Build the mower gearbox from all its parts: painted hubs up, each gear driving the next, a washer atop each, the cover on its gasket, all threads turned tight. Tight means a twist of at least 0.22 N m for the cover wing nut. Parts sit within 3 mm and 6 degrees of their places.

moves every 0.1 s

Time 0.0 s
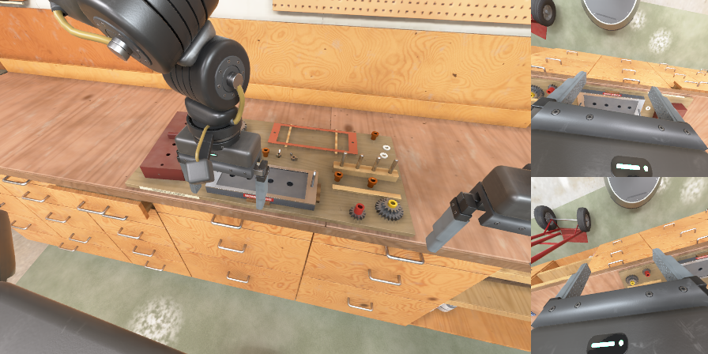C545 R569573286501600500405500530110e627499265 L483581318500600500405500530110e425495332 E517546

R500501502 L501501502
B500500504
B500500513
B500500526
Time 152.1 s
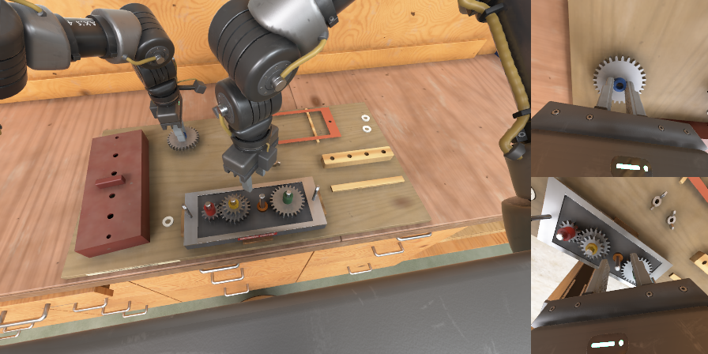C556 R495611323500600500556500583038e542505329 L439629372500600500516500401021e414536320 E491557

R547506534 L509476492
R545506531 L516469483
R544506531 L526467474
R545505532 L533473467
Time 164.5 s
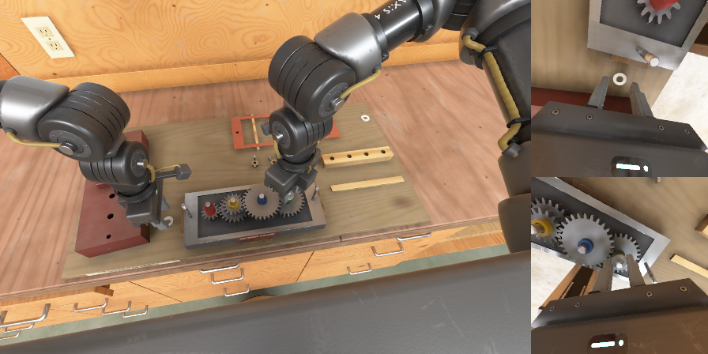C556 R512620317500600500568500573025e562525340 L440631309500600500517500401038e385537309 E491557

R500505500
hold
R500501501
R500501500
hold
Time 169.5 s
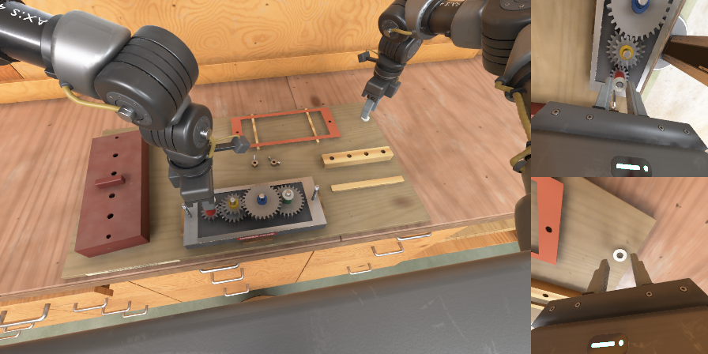C556 R580631397500600500569500573038e590541339 L469614311500600500517500401025e413522316 E491557

L499502499
L498503498
L496504498
L496504498
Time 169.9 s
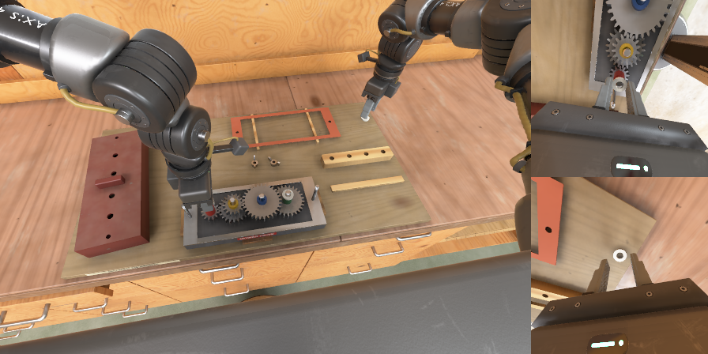C556 R580631397500600500569500573038e590541339 L468614310500600500517500401025e413522317 E491557

L497504498
L498505498
L499506499
L500507500
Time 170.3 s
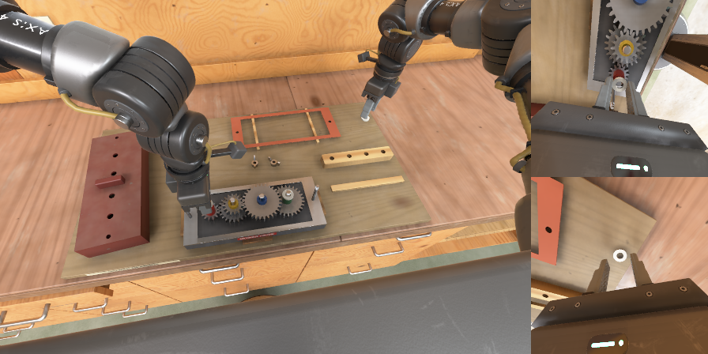C556 R580631397500600500569500573038e590541339 L467616310500600500517500401025e412524317 E491557

L500507500
L500507500
L500506500
L500506500
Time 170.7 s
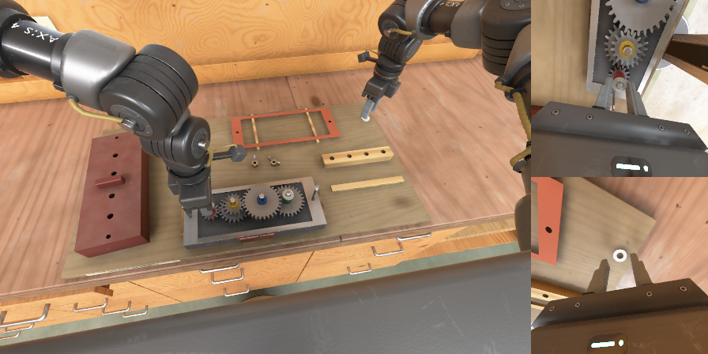C556 R580631397500600500569500573038e590541339 L467618310500600500517500401025e412526317 E491557

L500506500
L500506500
L500505500
hold
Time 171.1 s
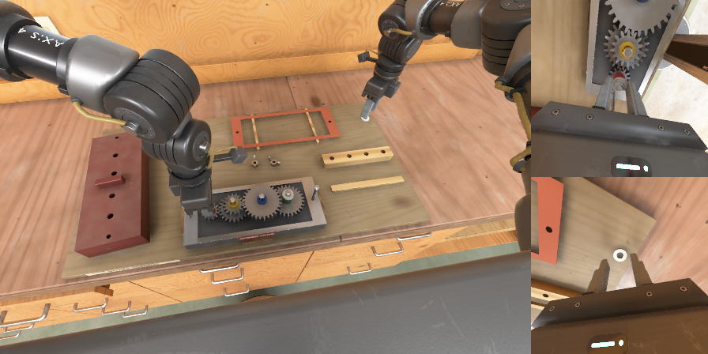C556 R580631397500600500569500573038e590541339 L467620310500600500517500401025e413527318 E491557

hold
hold
R500507501 L500503500
R500512501 L500501500
R500515501
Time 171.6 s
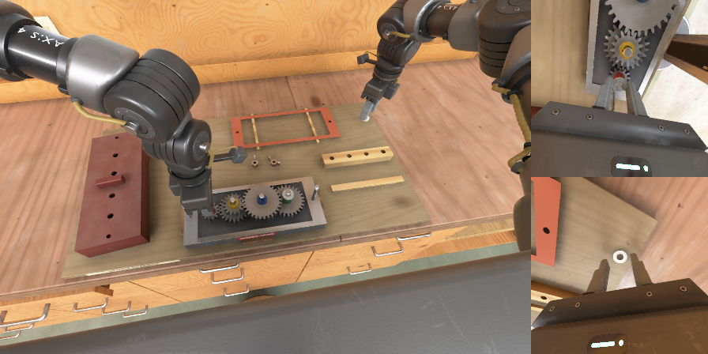C556 R580633397500600500569500573038e589543339 L467620310500600500517500401025e413527318 E491557

R500514501e500511502
R500510500e500509501
hold
hold
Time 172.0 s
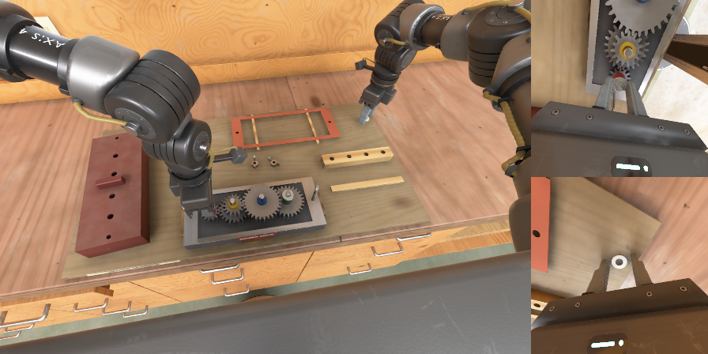C556 R580637397500600500569500573038e589547339 L467620310500600500517500401025e413527318 E491557

R499500499500500500462 L500501499500500500513
hold
R500501500
hold
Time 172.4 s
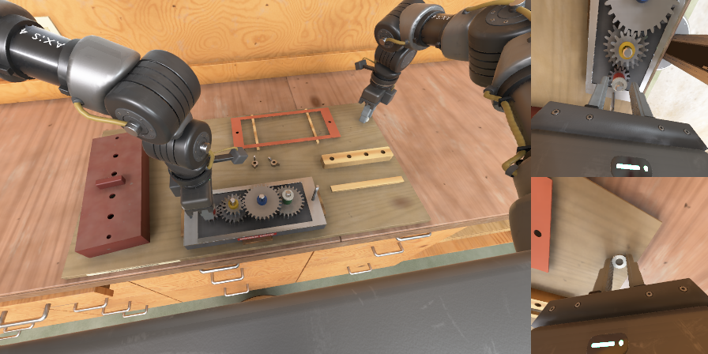C556 R580637397500600500569500573023e589547339 L468620310500600500517500401037e413527318 E491557

hold
hold
R500494499 L500494500
R497486497 L498487501500499500500
R489476489 L492479508500496500500e488477488
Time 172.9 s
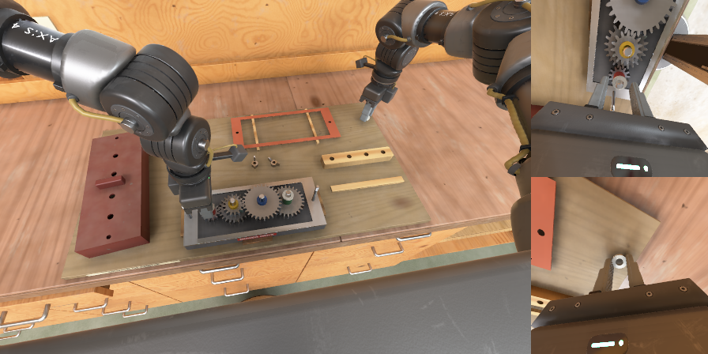C556 R580635396500600500569500573023e590545339 L467617310500600500517500402038e412525317 E491557

R479471479 L483476516500493500500e481469482
R468473469 L473483528500488500500e473477482
R461479463 L465493536500484500500e469492486
R457487460 L460502541500482500500e468502489
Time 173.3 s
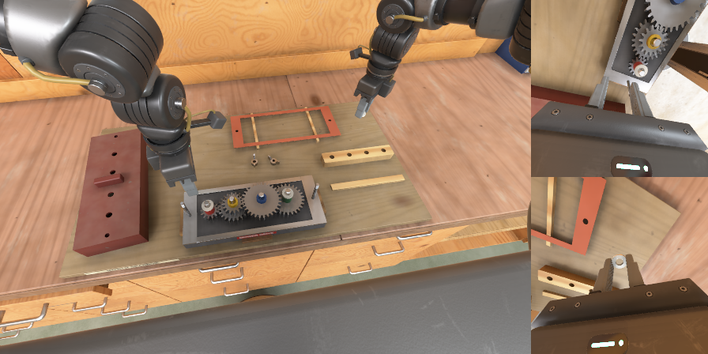C556 R568622386500600501569500573023e597535336 L458609320500600500532500405038e402516312 E491557

R456492460e501482496 L459504542500481500500e472504490
R456494458e495482498 L460505542500481500500e477505492
R457495456 L460505541501482500500
R457494457 L461504540501482501500
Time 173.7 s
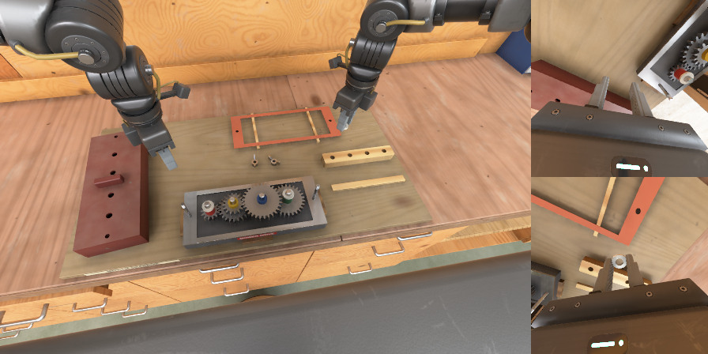C556 R551619369500600501569499573023e597530334 L442610337501600500555499417038e393519308 E491557

R456494458e480484503 L461504541501482501500
R456495459e473482504 L461504542501482500500
R457495458e471484504 L460505542500482500500
R456495457 L460505541500481500500
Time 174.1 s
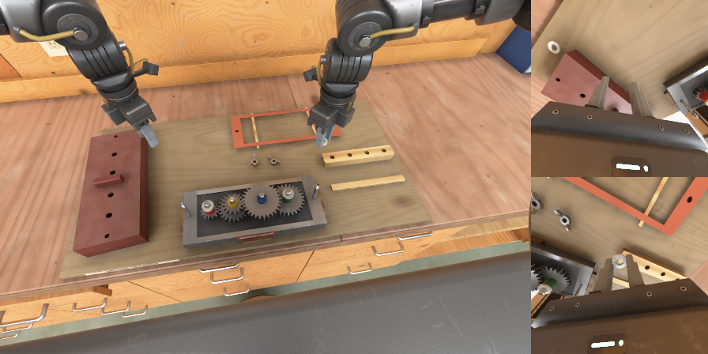C556 R534616353500600500569499573023e587524336 L426611354501600500575499433038e390523308 E491557

R456494457 L461505542501481501500
R457494458 L462504542501482501500
R458495459 L463505541501483501500
R459495460 L465510538500483501500
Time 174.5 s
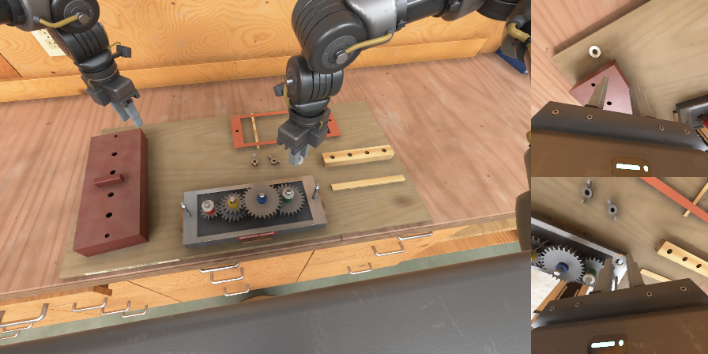C556 R516613336500600500569500573023e572521338 L410612371501600500589499455038e396528312 E491557

R461495462 L468516534500485501500
R462495463e454490496 L479527525501489500500
R464496465e455490494 L490538514
R472500472 L498538505
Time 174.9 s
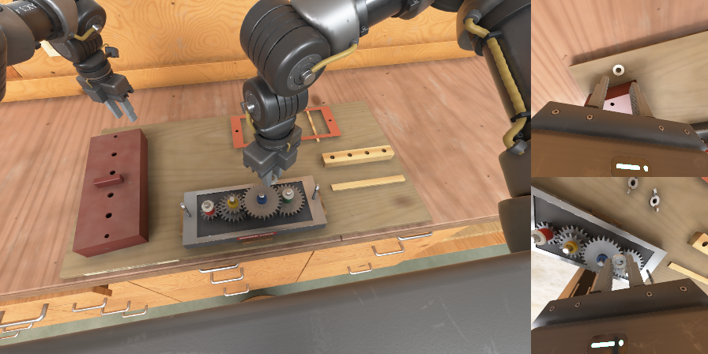C556 R501611321500600500569500573023e554519337 L400622380501600500595499469038e407541318 E491557

R483504483 L500529501500500501500
R493506492 L501516501
R498506497
hold
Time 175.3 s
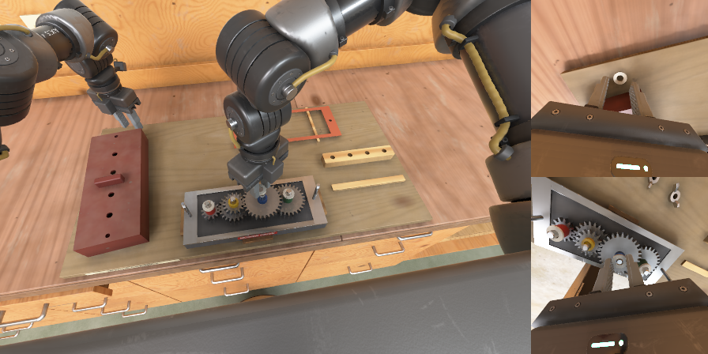C556 R496613316500600500569500573023e548520337 L400630381500600500595500469038e409546320 E491557

hold
hold
hold
hold
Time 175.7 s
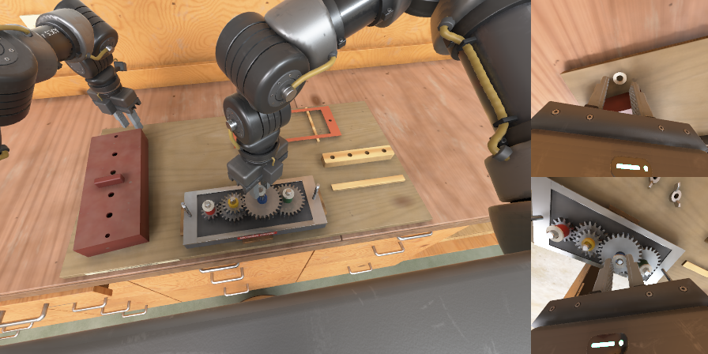C556 R496613316500600500569500573023e548520337 L400630381500600500595500469038e409546320 E491557

L501501500
hold
hold
hold
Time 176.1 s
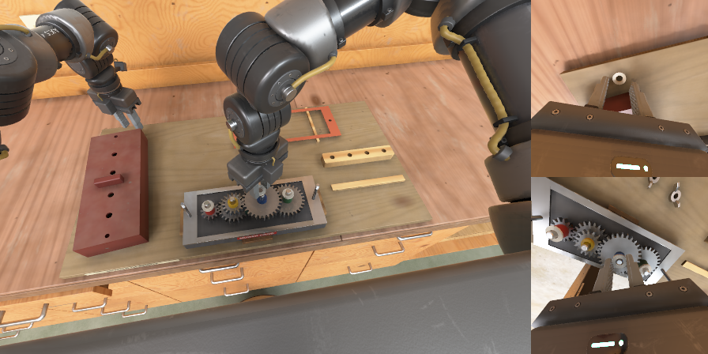C556 R496613316500600500569500573023e548520337 L400630381500600500595500469038e409546320 E491557

R501502499
R502503498
R503504497
R503504496
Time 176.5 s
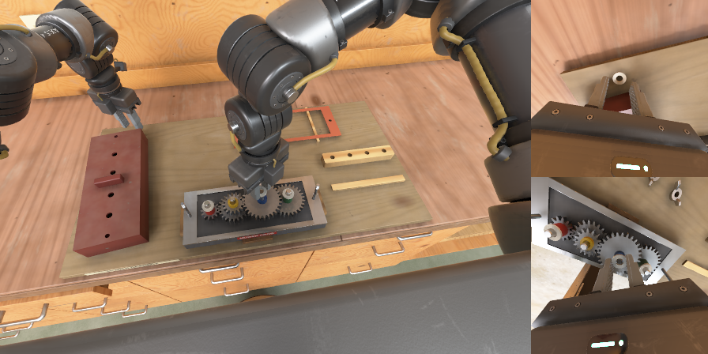C556 R496613316500600500569500573023e548521337 L400630381500600500595500469038e409546320 E491557

R502504497
R501505498
R500506500
R500507500
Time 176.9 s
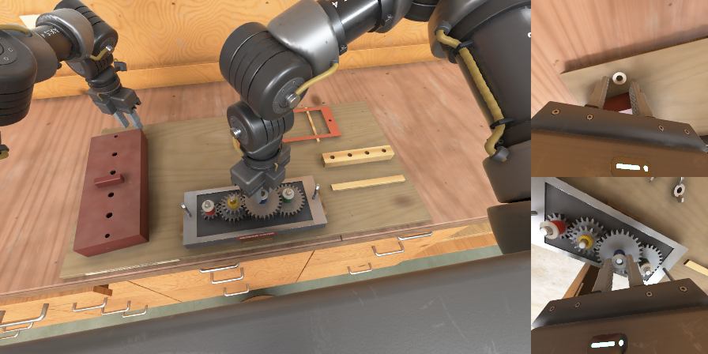C556 R497615315500600500569500573023e548522338 L400630381500600500595500469038e409546320 E491557

R500507500
R500506499
R500506500
R500506500
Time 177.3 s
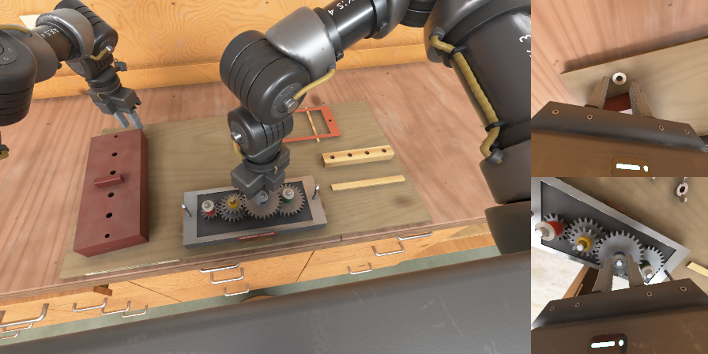C556 R497617315500600500569500573023e547524338 L400630381500600500595500469038e409546320 E491557

R500506500
R500506500
R500505500
R500501500
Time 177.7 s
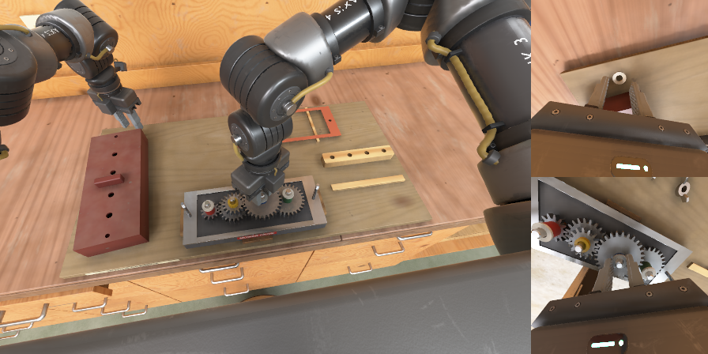C556 R497618315500600500569500573023e547525339 L400630381500600500595500469038e409546320 E491557

hold
hold
hold
hold
hold
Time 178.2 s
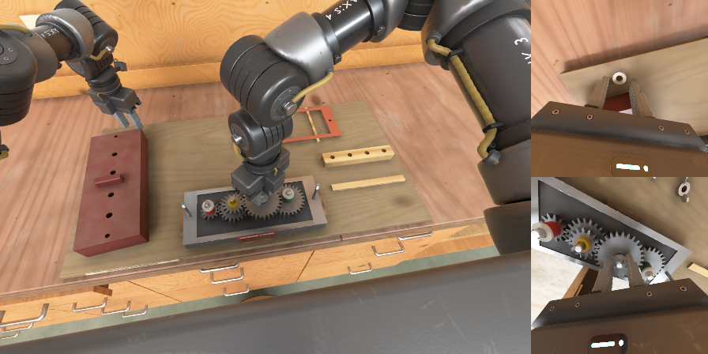C556 R497618315500600500569500573023e547525339 L400630381500600500595500469038e409546320 E491557

L500507500
L500512500
L500516500
L500514501
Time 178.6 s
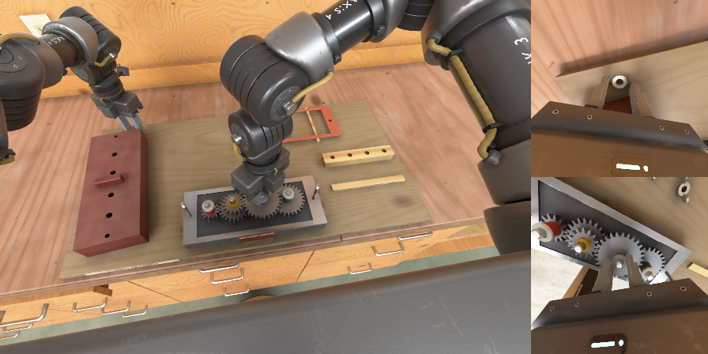C556 R497618315500600500569500573023e547525339 L400634381500600500595500469038e409549320 E491557

L500510500
hold
hold
R500501500500500500515 L500501500500500500462
hold
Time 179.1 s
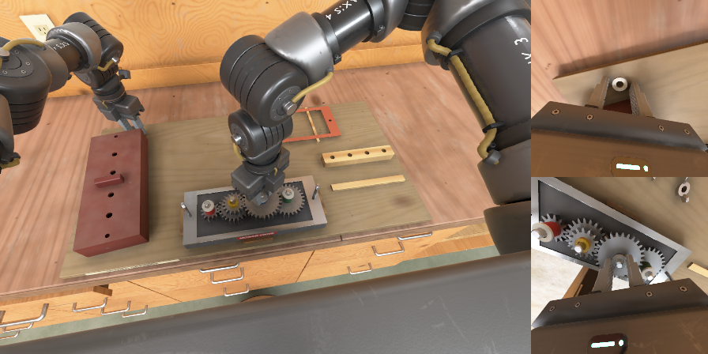C556 R497618315500600500569500573023e547525339 L400636381500600500595500469038e410551320 E491557

hold
hold
hold
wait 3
R501494499 L500494500
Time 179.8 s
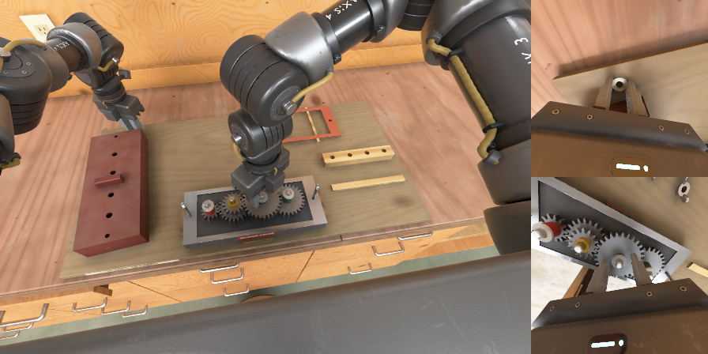C556 R497618315500600500569500573038e547525339 L400635381500600500595500469025e410551320 E491557

R501486501500499500483 L501485500
R502478512500495500500 L501470499
R503475525500490500500 L504461495
R505481540500485500500 L516463486
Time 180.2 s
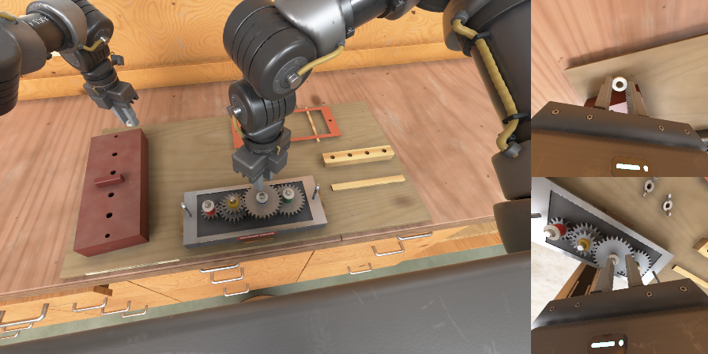C556 R498609322500600500562500579021e551519337 L401623380500600500595500469025e407542319 E491557

R507491551500480500500 L530473475
R507498558500478500500 L539483468
R507500559501477500500e508495499 L543491464e477477485
R507500559501477500500 L545496462e486480489
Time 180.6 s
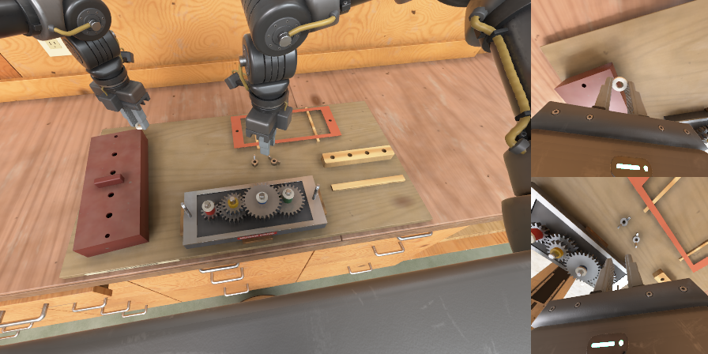C556 R501608344500600500535500594021e558517337 L417616367500600501595501469025e396531313 E491557

R507500559501476500500 L546497461e495481493
R507500558500476500500 L547497461e500483495
R507500559501477500500 L547497462e504487498
R506500556501479500500 L546498462e508491501
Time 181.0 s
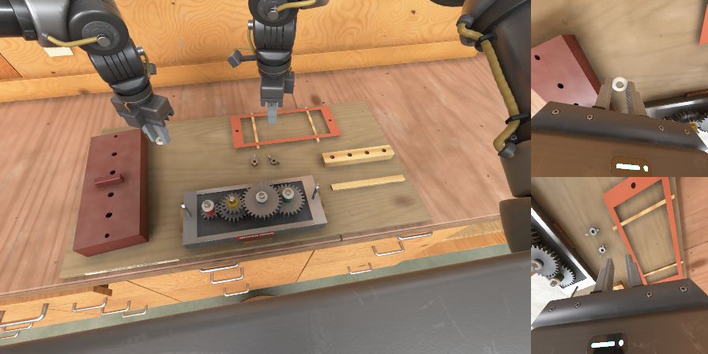C556 R504607368500600499504501600021e554517337 L435614352500600501595501469025e394525311 E491557

R505500550501480500500 L545498462
R504501537501485500500 L545498461
R502501524501490500500 L546498461
R501502511501495500500 L547497462e527487506
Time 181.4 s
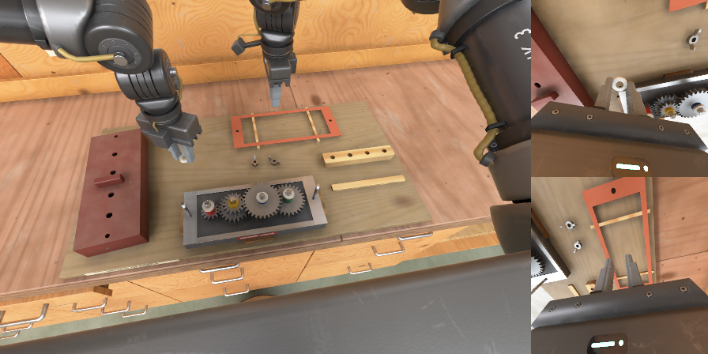C556 R505607382500600500485500599021e547519337 L454613337500600500595500469025e400523313 E491557

L546497463e533481505
L545497462e535484505
L544497462
L542497465
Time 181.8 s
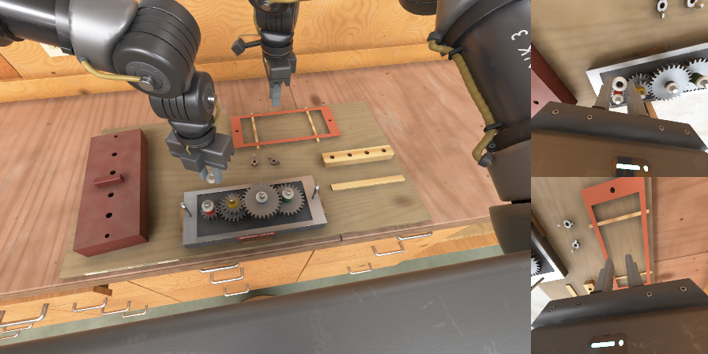C556 R505607382500600500485500599021e546520337 L471611322500600500595500469025e414518315 E491557

L536499470
L525503479
L514506489
L506506496
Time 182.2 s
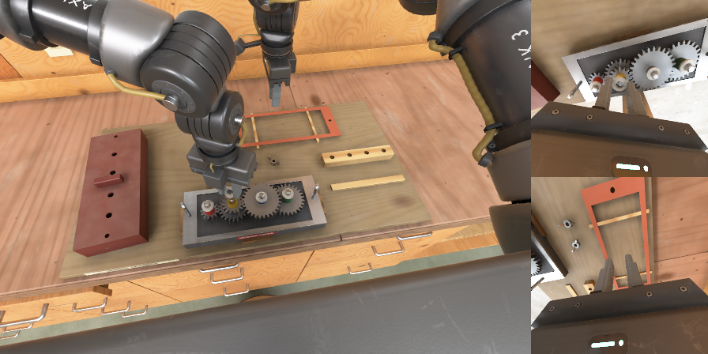C556 R505607382500600500485500599021e546520337 L480612314500600500595500469025e424518317 E491557

L502505498
hold
hold
hold
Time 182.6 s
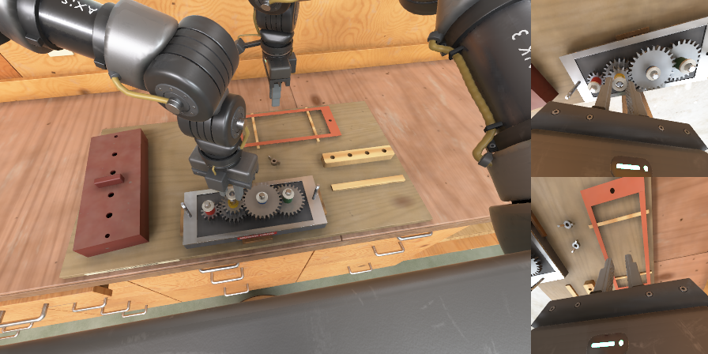C556 R505607382500600500485500599021e546520337 L481612314500600500595500469025e425519317 E491557

hold
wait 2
L500502499
L500504497
L500504496
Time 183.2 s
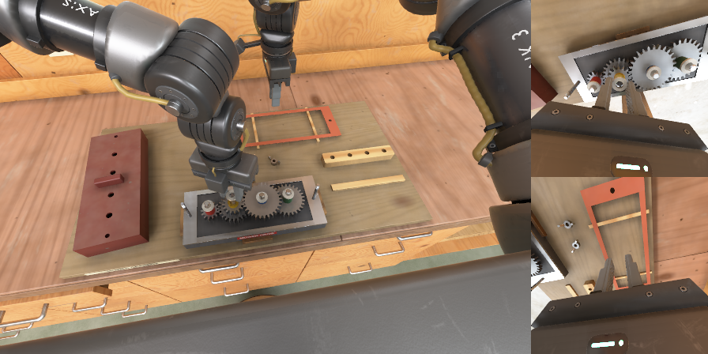C556 R505607382500600500485500599021e546520337 L481613313500600500595500469025e425519318 E491557

L500504496
L500505498
L500506499
L500507500
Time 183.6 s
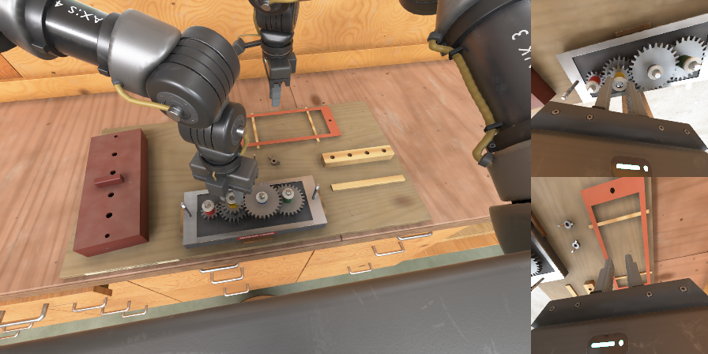C556 R505607382500600500485500599021e546520337 L481615312500600500595500469025e426521318 E491557

L500506500
L500506499
L500506499
L500507500
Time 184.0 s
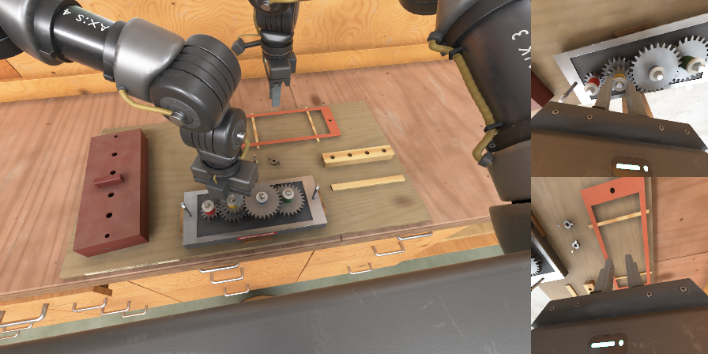C556 R505607382500600500485500599021e546520337 L481617312500600500595500469025e426522319 E491557

L500507500
L500506500
L500506500
hold
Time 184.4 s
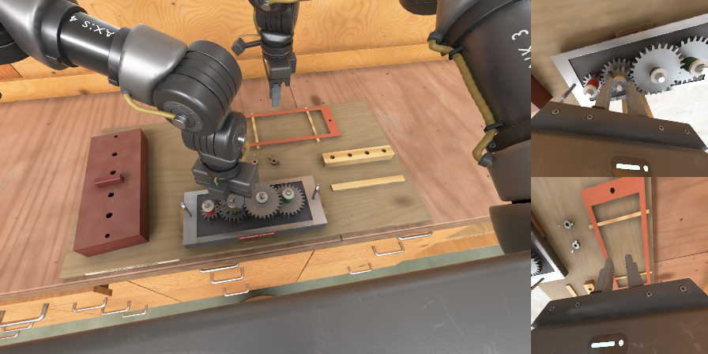C556 R505607382500600500485500599021e546520337 L481618312500600500595500469025e426524319 E491557

hold
L500501500
hold
hold
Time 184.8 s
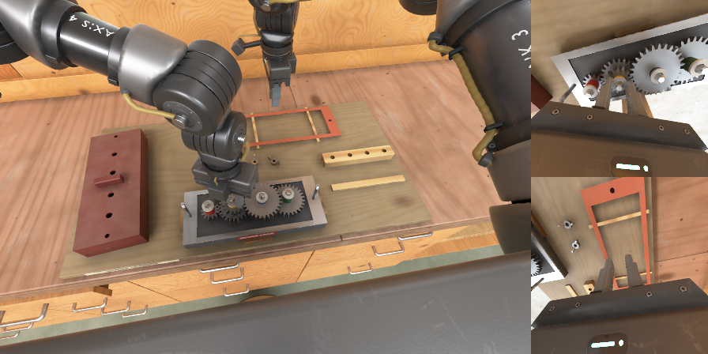C556 R505607382500600500485500599021e546520337 L481618312500600500595500469024e426524319 E491557

hold
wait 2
L500501500500500500513
hold
hold
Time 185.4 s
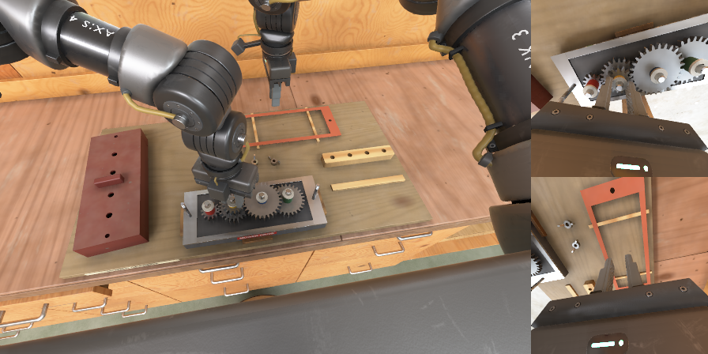C556 R505607382500600500485500599021e546520337 L481618312500600500595500469028e426524319 E491557

hold
hold
hold
R497503498 L500498500
R493506494 L500491500
